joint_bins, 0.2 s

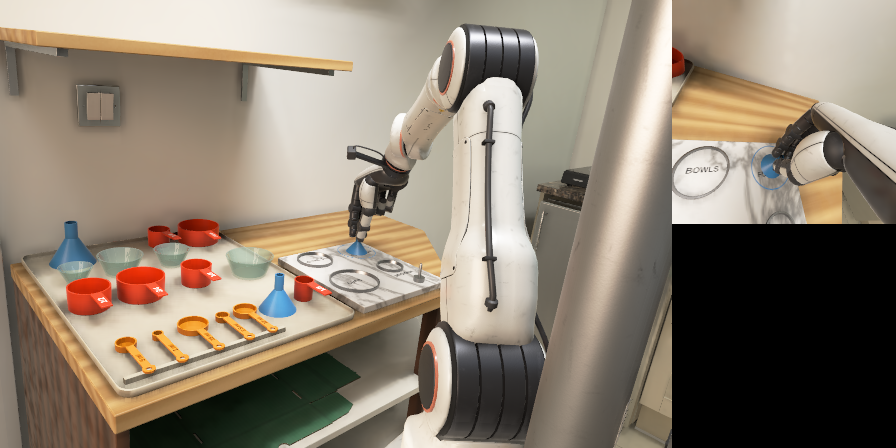R joints 47 21 93 12 34 -30, 576 -460 950, 9 6 -99, 78 -63 3, 0, tips 21 54 177, 34 75 178, 9 74 178, -14 59 85, -31 58 77. Torso joints 430. Base. Camera -110 490 1328, 60 -75 -30, -76 -64 9

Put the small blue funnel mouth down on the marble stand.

128 128 128 128 128 128 7 128 122 128 129 135 128 128 135 129 128 128 130 127 128 130 128 128 128 128
